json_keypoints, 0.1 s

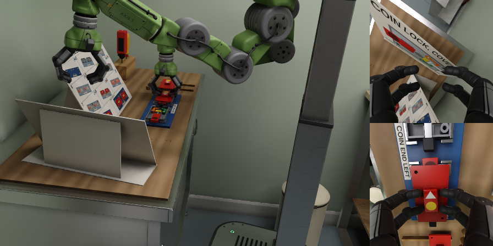R 486 -24 40, -2 0 -100, 98 19 -2, 32, tips 18 -25 130, 18 24 130, -18 24 130, -18 -25 131. L 522 559 265, 11 9 -99, 75 65 14, 45, tips 18 31 131, 18 -30 131, -18 -30 131, -18 29 130. Base. Camera -54 1448 621, 26 -87 -41, -95 -32 6
{"right": {"points": [488.7, -23.5, 160.1, 460.6, -28.8, 40.7, 511.8, -18.9, 39.6], "thumb": [18.4, -24.6, 130.4], "index": [18.4, 23.6, 130.2], "middle": [-18.4, 23.8, 130.2], "ring": [-18.4, -24.5, 130.5]}, "left": {"points": [508.9, 548.0, 383.6, 546.0, 579.7, 269.3, 497.6, 537.6, 260.2], "thumb": [18.4, 30.6, 131.1], "index": [18.4, -30.2, 130.6], "middle": [-18.4, -29.6, 130.7], "ring": [-18.4, 29.5, 130.4]}, "base": [0.0, 0.0, 0.000]}

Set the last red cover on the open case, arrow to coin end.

{"right": {"points": [489.4, -27.0, 174.6, 461.1, -32.3, 55.2, 512.5, -22.3, 54.1], "thumb": [18.4, -24.5, 130.9], "index": [18.4, 24.0, 130.8], "middle": [-18.4, 24.0, 130.1], "ring": [-18.4, -24.7, 130.5]}, "left": {"points": [509.0, 548.0, 383.7, 546.0, 579.5, 269.3, 497.7, 537.5, 260.3], "thumb": [18.4, 30.0, 131.1], "index": [18.4, -30.0, 130.6], "middle": [-18.4, -29.1, 129.9], "ring": [-18.4, 29.1, 130.4]}, "base": [-0.1, -0.1, 0.000]}
